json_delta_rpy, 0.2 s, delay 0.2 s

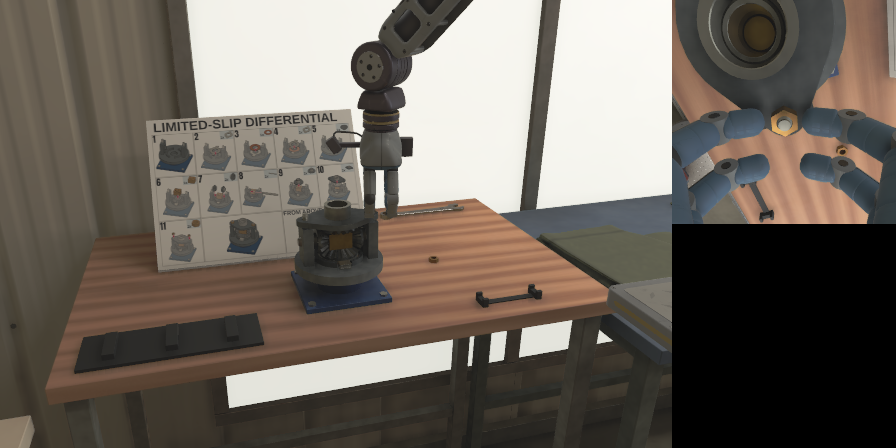R 661 413 138, 0 0 -100, 96 -27 0, 24, tips 19 -20 131, 18 20 131, -18 19 131, -18 -19 131. Base. Camera -239 705 496, 90 -21 -37, -24 -97 -2

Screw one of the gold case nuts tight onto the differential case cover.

{"arm": {"position": {"x": 4.4, "y": 0.4, "z": 0.2}, "rotation": {"roll": 0.0, "pitch": 0.0, "yaw": 12.7}}}
